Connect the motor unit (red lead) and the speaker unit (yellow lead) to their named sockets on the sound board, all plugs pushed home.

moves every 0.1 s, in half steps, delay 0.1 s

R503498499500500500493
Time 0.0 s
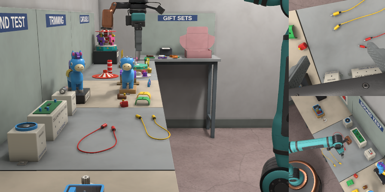C513 R495535576500600500506500400110

R500502496499504502500
R494508493500512504491
R489518486500524509500
R482530481501534513493
R479538478502542516500
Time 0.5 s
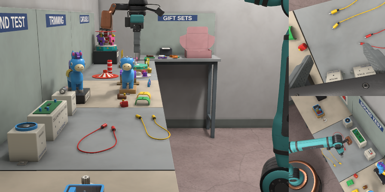C513 R494537575497600500498500400088

R477544477503544519493
R476544476505546518500
R476544476505546518492
R476544476505546518500
R476544474507546518493
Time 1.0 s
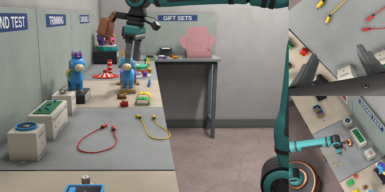C513 R488546570486599505466500406073

R476544474508546517500
R476546474511546516493
R476546474511546516500
R476546474511546514493
R478546475511546514500
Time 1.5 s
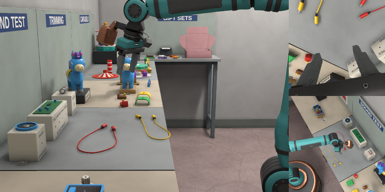C513 R483556565479596518436500423052

R478546475512546512493
R478546475514546513500
R476544474515546511492
R477544472516546509500
R477544472516546509493
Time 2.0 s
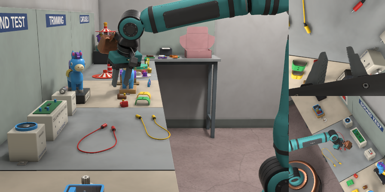C513 R478566560480592534414500448037

R479546473516546507500
R479546473517546505494
R479546473517546505500
R477546472518546504500
R477546472518546504500
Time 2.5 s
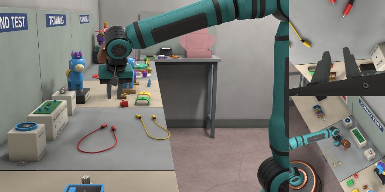C513 R473576554489586551402500479024

R477546472517546501500
R477546472518546499500
R477546472518546499500
R477544472519546497500
R477540472517546497500
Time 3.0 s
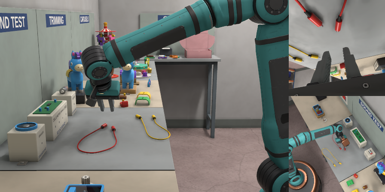C513 R468586548508578562401500513024

R482532477515540496500
R487524481511530496500
R492514488505518498500
hold
R500500500500504500500
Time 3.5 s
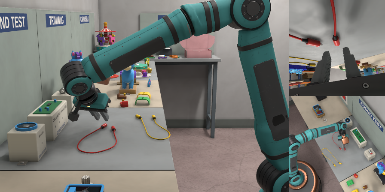C513 R464593544524573564407500536024

R502498501
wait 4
R502496501
hold
hold
R503496499
hold
hold
R502498501
R503502503
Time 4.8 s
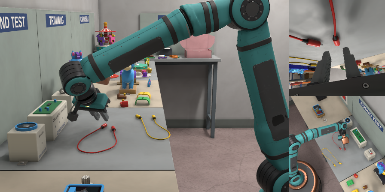C513 R464592544525573564407500537024

R503512508
R503524512500502500500
R504532515
R504534515
R506526511
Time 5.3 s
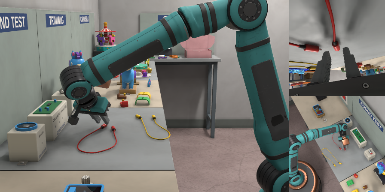C513 R464597546526572564407500538024

R506516507
R503508503
hold
hold
R502498501500500500476
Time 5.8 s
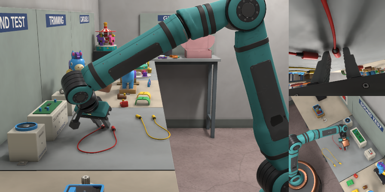C513 R465600547526572564407500538024

hold
hold
hold
R503492499
R501470498
R501446498500496500500
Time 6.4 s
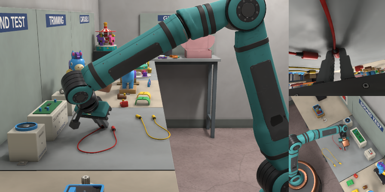C513 R465600547526572564407500538012

R495432498500486500500
R489434495500474500500
R484454491502462501500
R481474489502454501500
R481488489499450502500
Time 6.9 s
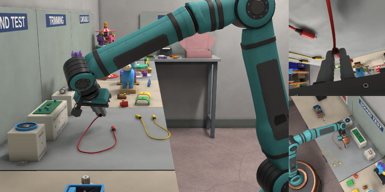C513 R463588546516572567403500523012

R479496488499450502500
R479496488499450502500
R480498487500450500500
R480498487500448500500
R480498487500448500500
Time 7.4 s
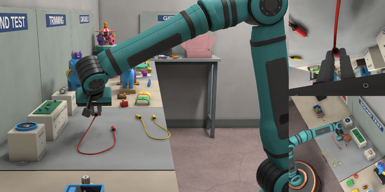C513 R458588544491572568401501487012

R480498487499450502500
R480498487499450502500
R480496487499450502500
R480498487499450502500
R480496487499450502500
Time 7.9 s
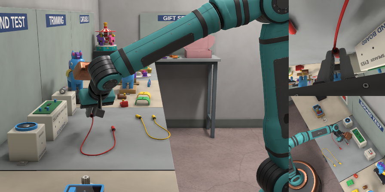C513 R453588541467572561412501452012

R480498487499450502500
R480496487499450502500
R480496485499450502500
R482498486500450500500
R480498485500450500500
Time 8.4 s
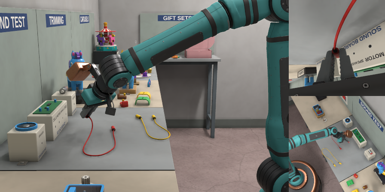C513 R449588538448572545435500424012

R480496485499450502500
R481496487499450502500
R482500486499448502500
R482504486500450500500
R478508486500452500500
